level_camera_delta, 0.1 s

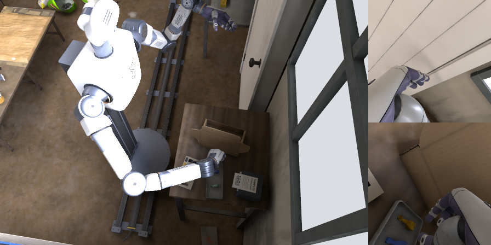R 131 1378 499, 38 92 -6, 14 0 99, 11, tips 15 29 124, 15 65 126, 6 44 74, -10 40 66, -21 39 59. L 167 984 1037, 38 21 -90, -84 -32 -43, 96, tips 15 12 123, 21 -106 124, 4 -106 125, -13 -107 122, -28 -104 102. Base. Camera 1435, -3 88 47, 100 3 0

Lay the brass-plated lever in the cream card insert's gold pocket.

R499510500500500500501t500500500i500500500m500500500r500500500l500500500 L500500500 B500500500
